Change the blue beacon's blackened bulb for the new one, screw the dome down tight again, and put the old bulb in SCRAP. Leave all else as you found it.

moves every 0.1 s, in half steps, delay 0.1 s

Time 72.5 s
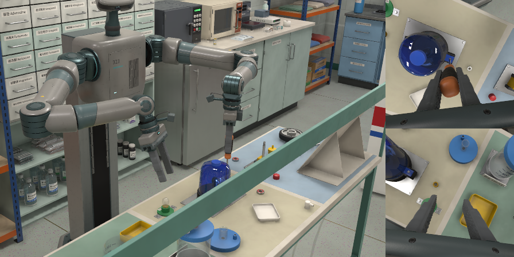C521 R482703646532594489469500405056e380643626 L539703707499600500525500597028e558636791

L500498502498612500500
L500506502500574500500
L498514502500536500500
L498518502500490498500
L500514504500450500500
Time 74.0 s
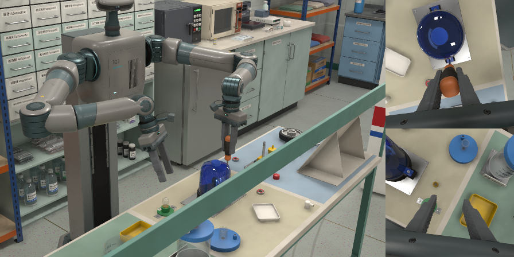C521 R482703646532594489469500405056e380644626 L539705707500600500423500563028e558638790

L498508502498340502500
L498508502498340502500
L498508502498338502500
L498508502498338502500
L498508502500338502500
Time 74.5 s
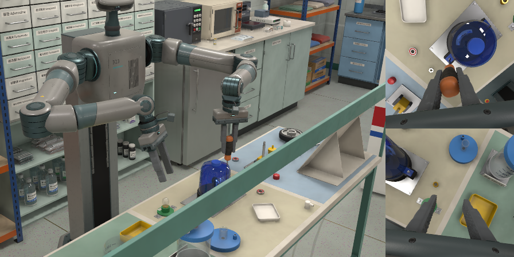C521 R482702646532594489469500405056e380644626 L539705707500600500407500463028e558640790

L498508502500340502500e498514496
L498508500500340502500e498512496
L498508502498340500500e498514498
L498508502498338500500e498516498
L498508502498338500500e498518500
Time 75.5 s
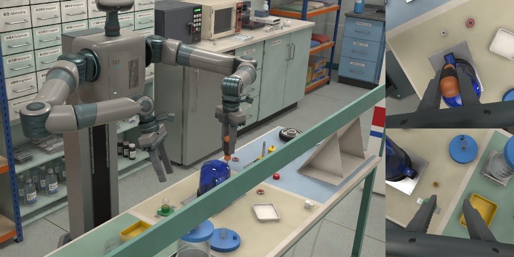C521 R482702646532594489469500405056e380644626 L539705707500600500562500421028e558643790

hold
hold
L498494502
L498484502498506502500
L498482502498546502500
L498482502498592500500
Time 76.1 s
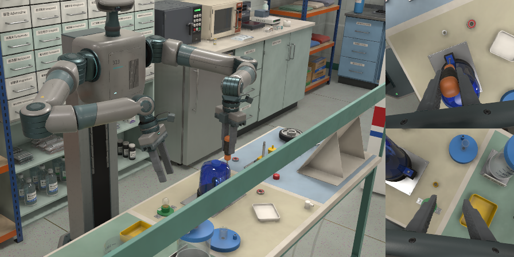C521 R482703646532594489469500405056e380644625 L539704707500600500562500422028e558643790

L498490504498630500500
L498496504498648498500
L500498504500656500500
L500498504500658500500
L500498504500658500500
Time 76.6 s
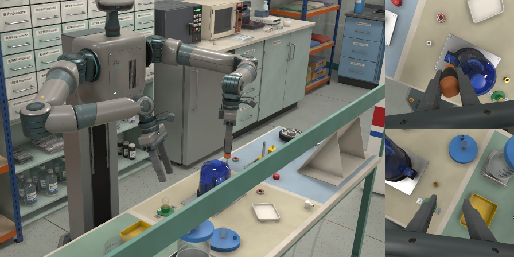C521 R482702646532594489469500405056e380644625 L539703707499600500480500402028e558641791

L500498504498658500500
L500498504498658500500
L500498504498658500500
L500498502498660500500
L500498502498660500500
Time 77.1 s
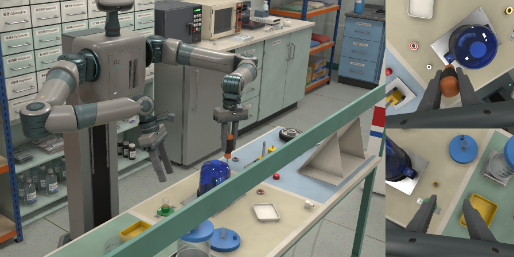C521 R482702646532594489469500405056e380644625 L539703707499600500405499469028e558640791

L500498502498660500500
L500498502498658498500
L500496502498658498500
L500496502498658498500
L500496502500658500500
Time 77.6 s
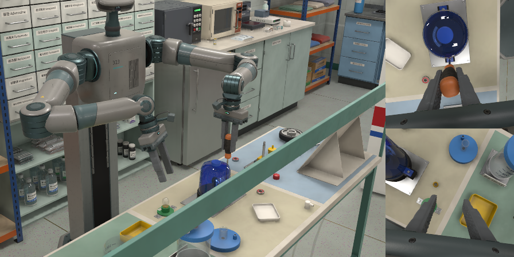C521 R482703646532594489469500405056e380644625 L539703707500600499427500569028e558639791

L498498502500660500500e497490492
L498498502500660500500
L498498502500660500500
L498500502498656500500
L500498502498636500500
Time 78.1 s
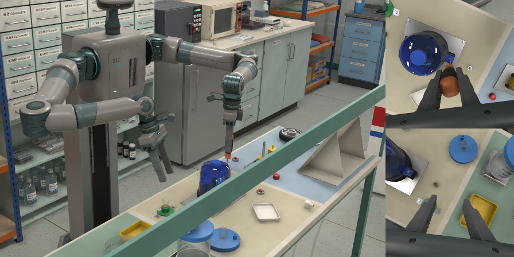C521 R482703646532594489469500405056e380643626 L539703707499600500525500597028e558637791

L500498502498612500500
L500506502500574498500
L498514502500536498500
L498518502500490498500
L498514504500450500500
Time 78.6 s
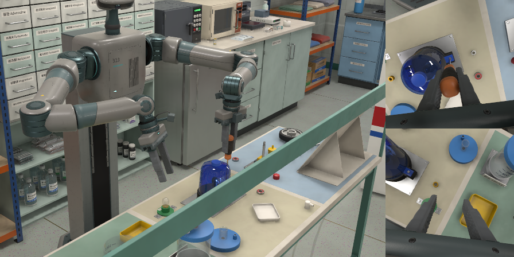C521 R482703646532594489469500405056e380643626 L539704707500600500575500566028e558637790

L498508502500408500500
L500508504498376502500
L500508504498356502500
L500508504498346502500
L498508504500342502500
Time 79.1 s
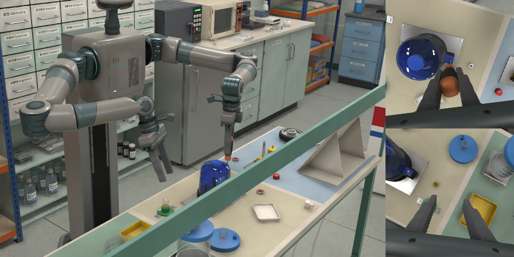C521 R482702646532594489469500405056e380643626 L539705707500600500518500598028e558639790

L498506502500340502500e500510500
L498506502500340500500
L498506504500338500500
L496506504498338500500
L498506504498338500500
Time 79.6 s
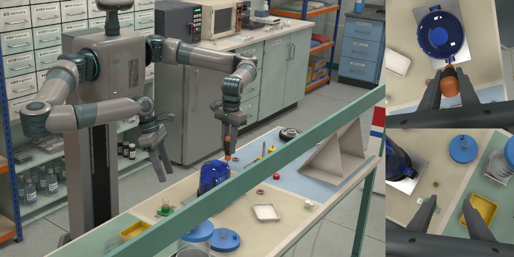C521 R482703646532594489469500405056e380644626 L539705707500600501423500564028e558640790

L498506504498340502500
L498506502498340502500
L498506502498340502500
L496506502500340500500
L496506502498340500500
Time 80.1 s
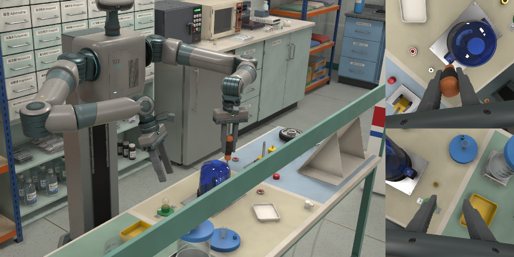C521 R482702646532594489469500405056e380643626 L539705707500600500407500463028e558642790

L498506500498340500500
L498506500498338502500e498516498
L498506500498338502500
L498506500498338502500
L498506502498340500500
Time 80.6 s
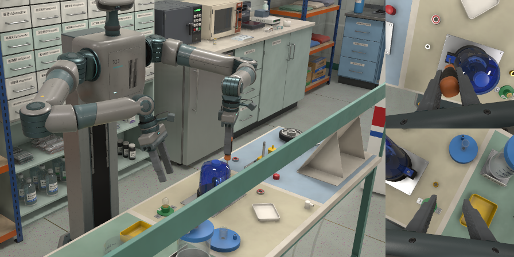C521 R482702646532594489469500405056e380644626 L539705707500600501488501401028e558643790

L498506502498348500500
L500506502498386502500
hold
L500506502498470502500
hold
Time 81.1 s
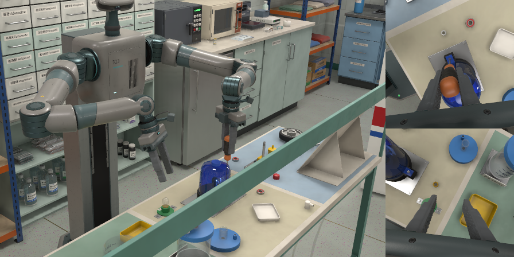C521 R482702646532594489469500405056e380644626 L539705707500600500562500421028e557646790

hold
hold
L498494502
L498484502498506500500e502482498
L498482502498546500500e504460500
L498482502498592500500e504456500
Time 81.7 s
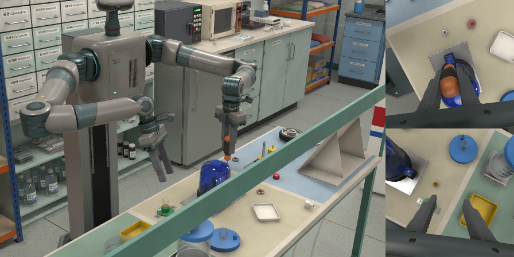C521 R482703646532594489469500405056e380644626 L539705707500600500564500423028e557645790

L498490504498630500500e504464502
L499496506498650500500e502482500
L500496504498656500500
L500498504498658500500
L500496504498658500500
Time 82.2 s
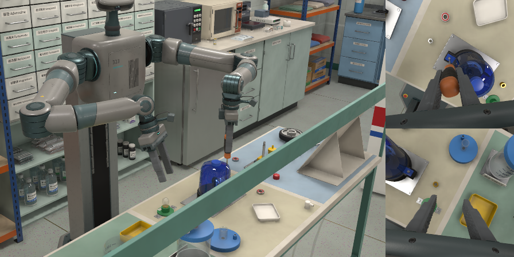C521 R482703646532594489469500405056e380644626 L539703707499600500491500400028e558639791

L498498504498658498500
L500496504498658498500
L500498504498658498500
L500498502500660500500
L500498502500660500500
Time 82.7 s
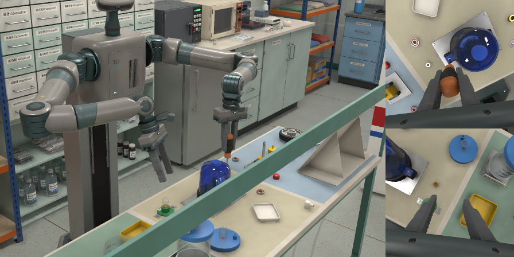C521 R482702646532594489469500405056e380643626 L539703707500600499409499459028e558638791

L500498502500660500500
L500498502498658500500
L500498502498658500500
L500498502498658498500
L500498502498660498500
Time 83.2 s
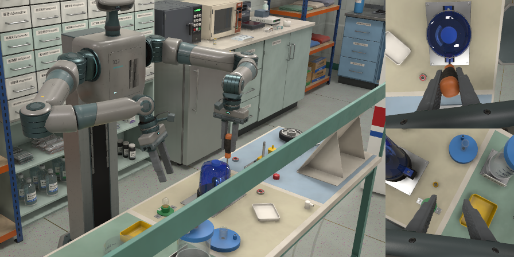C521 R482703646532594489469500405056e380643626 L539703707499600500420499560028e558638791

L500498502500660498500
L500498502500660500500
L498498502500658500500
L498498502500654500500
L498498502498636500500
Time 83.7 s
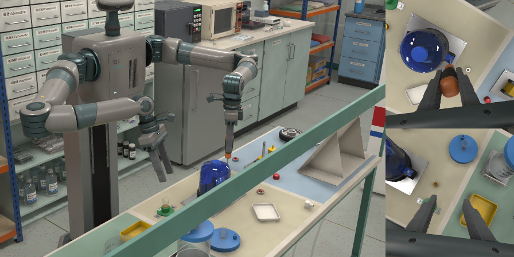C521 R482703646532594489469500405056e380643626 L539703707499600500515500599028e558637791

L498498502498612500500e500492498
L498506502498574500500
L500514502500536498500
L500516502500492498500
L500514502500452500500
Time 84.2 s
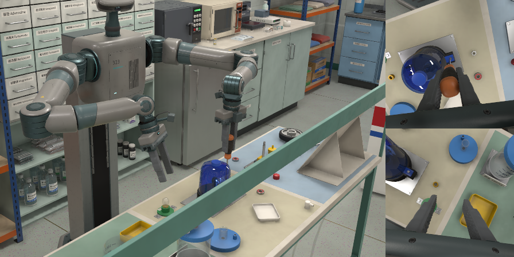C521 R482703646532594489469500405056e380644625 L539704707499600500575501566028e558636791

L498508502500410500500
L498506502498376500500
L498506504498354500500
L500506504498344502500
L500506504498342502500
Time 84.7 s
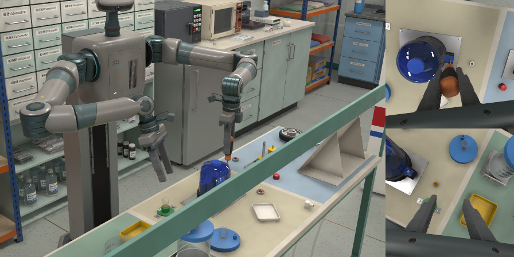C521 R482702646532594489469500405056e380644625 L539705707501600500528500596028e558637790

L500506504498340502500
L498506504498340502500
L498506504498340500500
L498506502500340500500
L496506502500340502500
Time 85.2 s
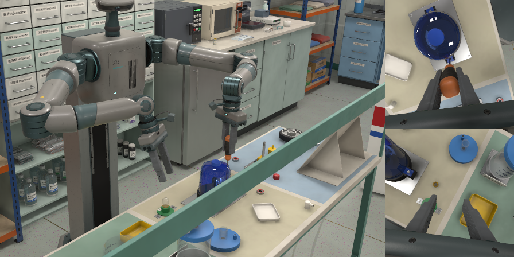C521 R482703646532594489469500405056e380644626 L539705707500600500430500571028e558639790

L498506502500338502500
L496506502498338500500
L496506502498338500500
L496506502498340500500
L498506502498340502500e500510504
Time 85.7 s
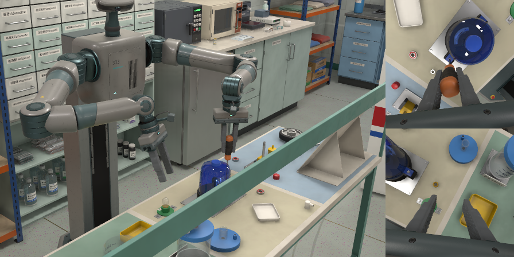C521 R482702646532594489469500405056e380644625 L539705707500600500404500473028e558640790

L498506502498340502500
L498506502498340502500
L498506500498340500500
L498506500500340500500
L498506500500340500500
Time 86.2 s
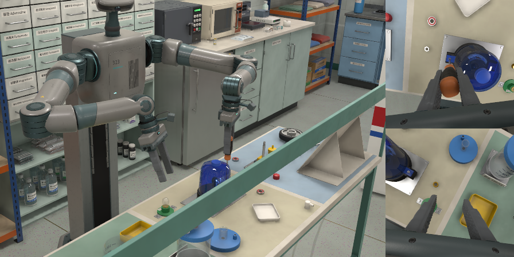C521 R482702646532594489469500405056e380644625 L539705707500600500477500403028e558642790

L498506500498346500500
L498506502498386500500
L500506502498432502500
hold
hold
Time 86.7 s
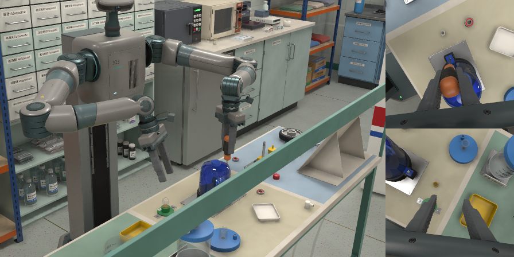C521 R482702646532594489469500405056e380644625 L539705707500600500560500420028e558643790

L498506502
hold
L498504502
L498494502
L498482502498508500500
L498480504498546500500
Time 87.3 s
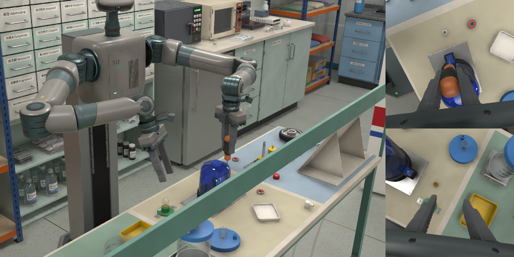C521 R482703646532594489469500405056e380644625 L539705707500600501564501423028e558643790

L496482504498592500500
L497490506498630500500
L498496504498650500500
L500498504498656500500
L500498504500658500500
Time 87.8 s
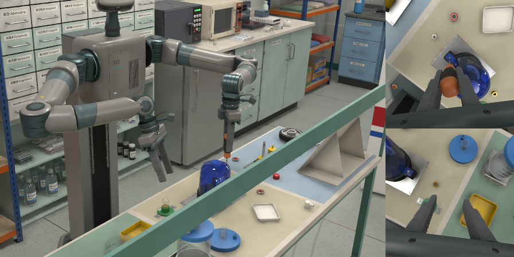C521 R482702646532594489469500405056e380644625 L539702707499600500512500401028e558642790

L500498504500658498500
L500498504498658498500
L500498504498658500500
L502498504498658500500
L502498504498658500500
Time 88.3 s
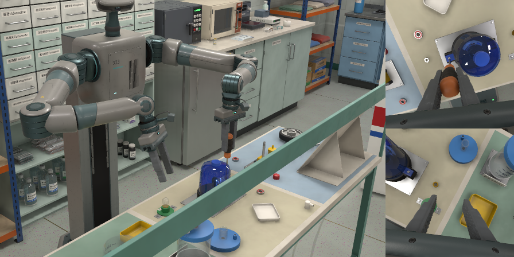C521 R482703646532594489469500405056e380644625 L539703708500600500419500441028e558640791

L500498502498660500500
L500498502500660500500e500486498
L500496502500660498500
L500496502500658498500
L500496502498658500500
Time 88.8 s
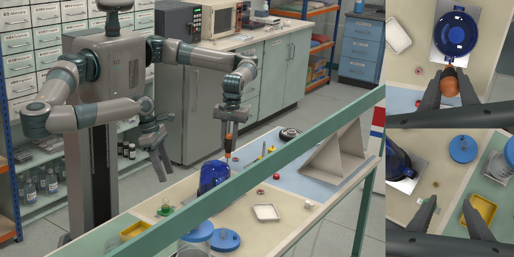C521 R482702646532594489469500405056e380644625 L539703708499600500409500542028e558638791

L500498502500658500500
L500498502500660500500
L500498500500660500500
L498498500498660500500
L498498500498656500500
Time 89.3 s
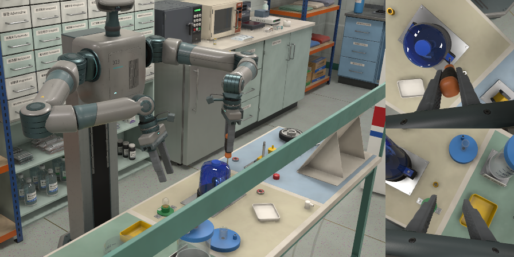C521 R482703646532594489469500405056e380644626 L539702707499600500493500600028e558637791

L498498502498636500500
L498500504500612498500
L498506504500574498500
L498514502500536498500
L500516502500490500500
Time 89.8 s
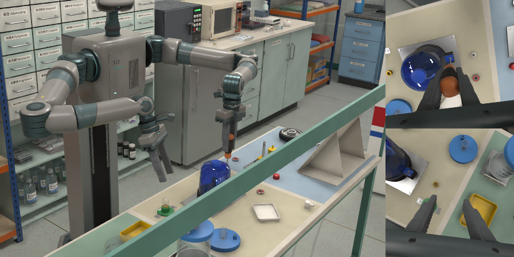C521 R482703646532594489469500405056e380644625 L539703707500600500572500570028e558637790

L500516502500450500500
L500510504500408500500
L498506504498378500500
L500506504498356502500
L500506504498346502500
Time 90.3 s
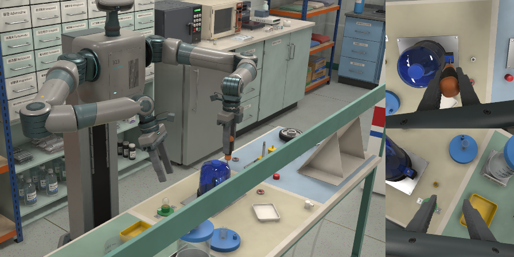C521 R482702646532594489469500405056e380644626 L539705707500600500546500589028e558639790

L500506504500342502500e500506504
L498506504500340502500
L498506504500340502500
L498506504500338500500
L496506504500340500500
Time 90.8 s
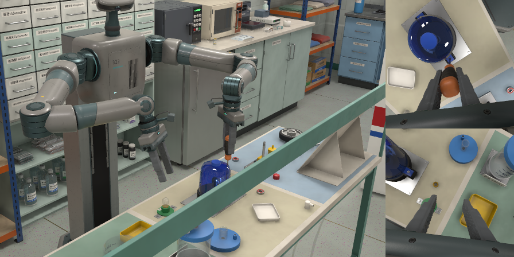C521 R482703646532594489469500405056e380644626 L540705707500600500447500585028e558639790

L496506504500340500500
L496506504498340502500
L496506504498340502500
L496506502498338502500
L496506502500338502500
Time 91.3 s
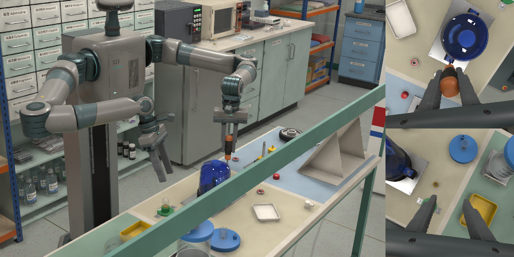C521 R482703646532594489469500405056e380644626 L539705708500600500400500494028e558641791

L496506502500340502500
L496504500500340502500
L498504502500340502500
L498504500500340502500
L498504502498340502500
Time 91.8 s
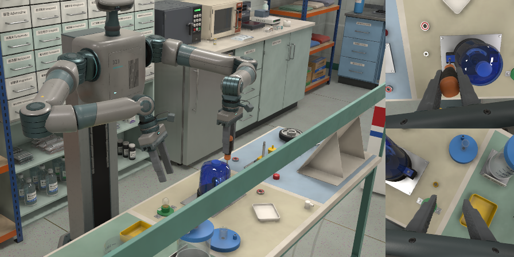C521 R482703646532594489469500405056e380644626 L539705707500600500457500410028e558643790

L498504502498340500500
L498504502498346500500
L498504500500386502500
L498504500500432502500
hold
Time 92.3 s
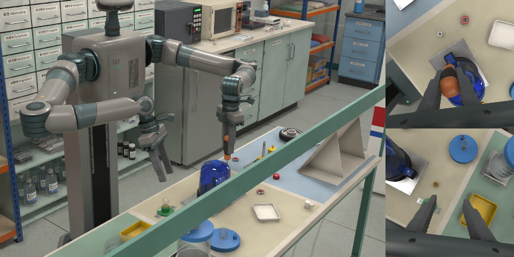C521 R482702646532594489469500405056e380644626 L539705707500600500554500416028e557646790

hold
hold
hold
L498492504
L498482504498508502500e505478506
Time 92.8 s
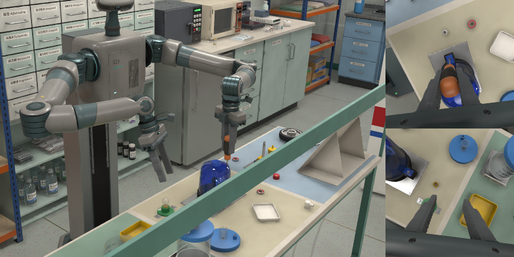C521 R482702646532594489469500405056e380644626 L539705707500600500564500423028e557646789

L498480504498548502500e507456505
L498482504498594500500e504458500
L498488504498630500500e502470498
L498494504498648500500e502482502
L500498504498654500500
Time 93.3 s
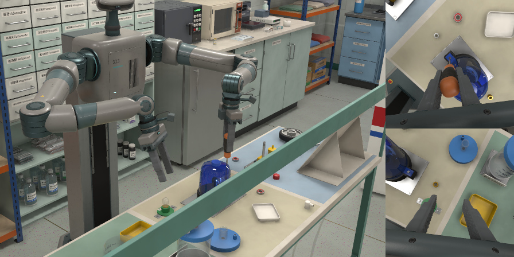C521 R482702646532594489469500405056e380643626 L539702707499600500522500402028e558640790

L500498504498658498500
L500498504498658498500
L500496504498658498500
L500498504500658500500
L500498504500658500500
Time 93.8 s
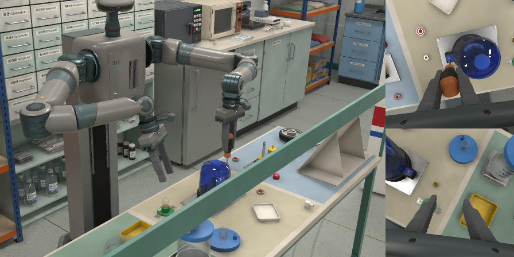C521 R482702646532594489469500405056e380644625 L539702708500600500426499433028e558639791

L500498504500660500500
L502498502498660500500
L502498502498660500500
L500498502498658500500
L500498502498658500500
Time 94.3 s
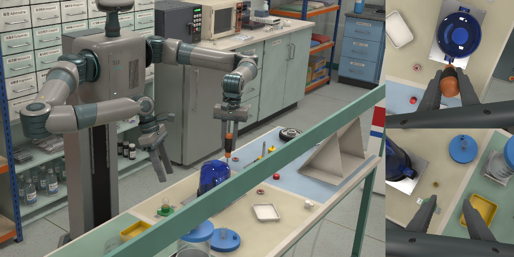C521 R482703646532594489469500405056e380644625 L539702708499600500405499533028e558638791

L500498502498658500500
L500498502500660498500e497492494
L500498502500660498500
L498498502500660498500
L498500502500658500500
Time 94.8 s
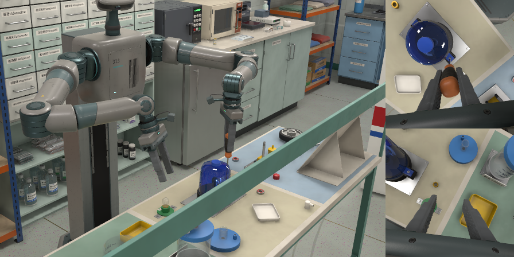C521 R482702646532594489469500405056e380643626 L540702707500600500483500599028e558637791

L498498502500654500500
L498496500498636500500
L498498502498612500500
L498506502500574500500
L500514502500536500500
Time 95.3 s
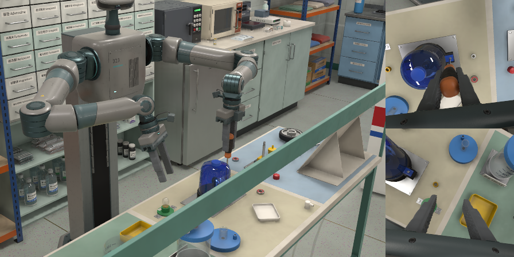C521 R482703646532594489469500405056e380643626 L539702707499600500568501573028e558636791

L500518502500492500500
L500514502500452500500
L500508504500410500500
L498504504500376500500
L498504504500354500500
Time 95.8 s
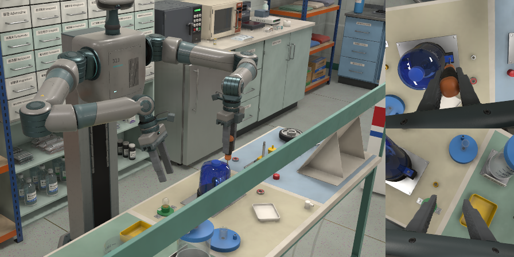C521 R482702646532594489469500405056e380643626 L539705707500600500554500584028e558638790

L500504504500344502500
L500504504500342502500e500508500
L499504506500340502500
L499504506500340500500
L497504506500340500500
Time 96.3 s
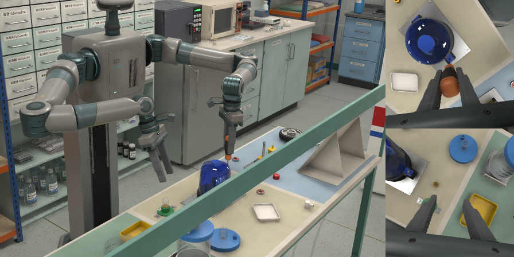C521 R482703646532594489469500405056e380643626 L540704707500600500456500590028e558639790

L497504506500340502500
L496504504500340502500
L498504504500340502500
L496504504500340502500
L496504504500340500500
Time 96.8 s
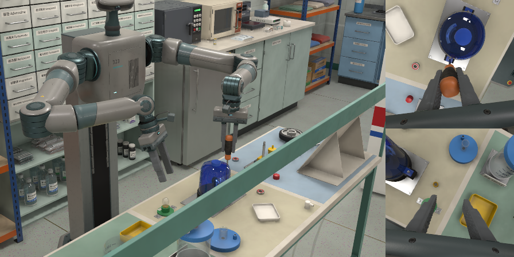C521 R482702646532594489469500405056e380643626 L539704708500600500400500505028e558640791

L496504504500340500500
L496504502500338502500
L496504502500338502500e497510494
L498504502500338502500
L498504502500340502500
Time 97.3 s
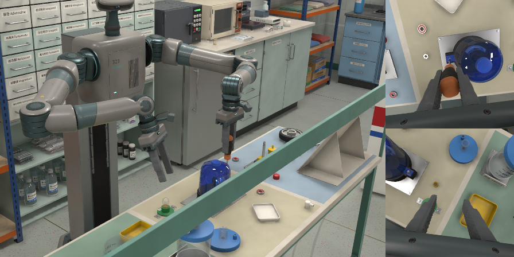C521 R482703646532594489469500405056e380643626 L539704708500600500448500415028e558642791

L498504500500340502500
L498504500500340502500
L498504500500348502500
L498504502500386502500
hold
